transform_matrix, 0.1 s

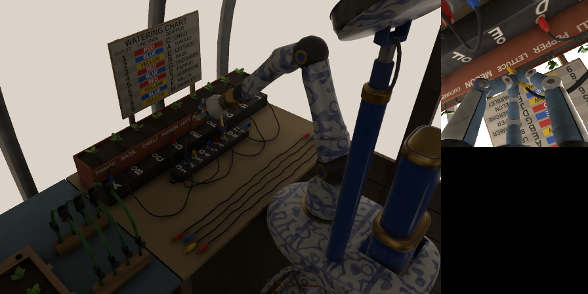R 644 -6 169, 76 12 -64, 48 56 68, 1, tips 0 -2 144, 11 5 146, -11 4 146. Base. Camera -322 887 1037, 55 -57 -62, -73 -68 -1
matrix: -0.438 0.479 0.761 0.644 0.820 0.559 0.121 -0.006 -0.367 0.677 -0.638 0.169; gripper: 0.001; thumb: 0.000 -0.002 0.144; index: 0.011 0.005 0.146; middle: -0.011 0.004 0.146
base: 0.000 0.000 0.000

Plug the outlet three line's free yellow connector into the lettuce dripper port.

matrix: -0.255 0.556 0.791 0.663 0.949 0.301 0.095 -0.005 -0.185 0.775 -0.604 0.148; gripper: 0.005; thumb: 0.000 0.009 0.136; index: -0.009 -0.006 0.132; middle: 0.009 -0.006 0.132
